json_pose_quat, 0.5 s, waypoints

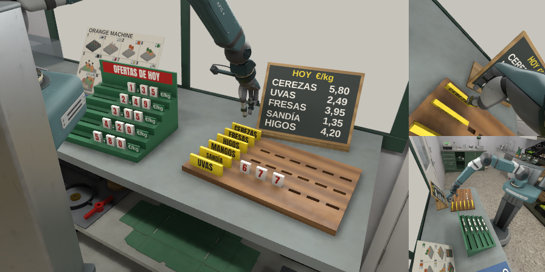R 534 -482 110, -17 0 -99, 79 -59 -13, 9, tips 15 30 124, 15 64 126, 7 44 74. Base. Camera -441 -326 567, 87 -1 -49, 0 -100 2
{"arm": {"position": [0.534, -0.482, 0.110], "rotation": [0.037, -0.889, -0.450, 0.076], "gripper": 0.009, "thumb": [0.015, 0.030, 0.124], "index": [0.015, 0.064, 0.126], "middle": [0.007, 0.044, 0.074]}, "base": [0.000, 0.000, 0.000]}

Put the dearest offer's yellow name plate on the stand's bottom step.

{"arm": {"position": [0.533, -0.483, 0.050], "rotation": [0.034, -0.889, -0.450, 0.075], "gripper": 0.010, "index": [0.015, 0.063, 0.126], "middle": [0.007, 0.044, 0.075]}}
